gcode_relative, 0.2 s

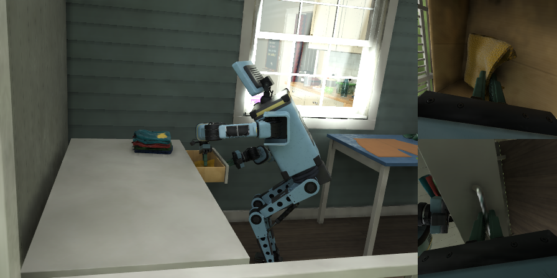R 364 6 709, 85 38 -38, -34 -16 -93, 10. L 474 111 731, -19 39 -90, 38 -82 -43, 9. Base. Camera 61 2409 1514, 17 -95 -26, -98 -19 8

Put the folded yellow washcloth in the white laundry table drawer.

T1 G91 G1 X0.0 Y0.0 Z0.0 A0.0 B0.0 C0.0 S0.3
T2 G91 G1 X5.8 Y-12.1 Z-8.3 A2.6 B1.2 C0.1 S4.8
